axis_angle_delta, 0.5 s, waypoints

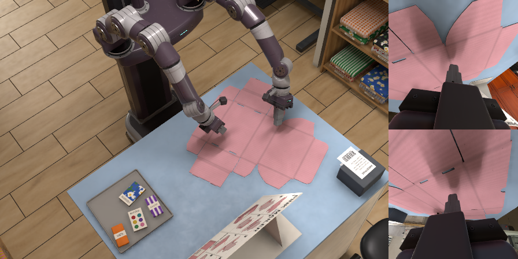R 559 -75 50, 17 42 -89, -98 -1 -20, 0. L 677 109 54, 33 -35 -88, 93 -1 36, 0. Base. Camera 1338 -719 1584, -46 31 -83, 63 77 -7

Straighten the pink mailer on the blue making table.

right position: 0.1 0.0 -1.8; rotation: 0.18 -0.20 -0.96 0.6; gripper: 0.0
left position: 0.2 0.0 -1.8; rotation: -0.37 -0.78 0.50 0.7
base: 0.0 0.0 0.0
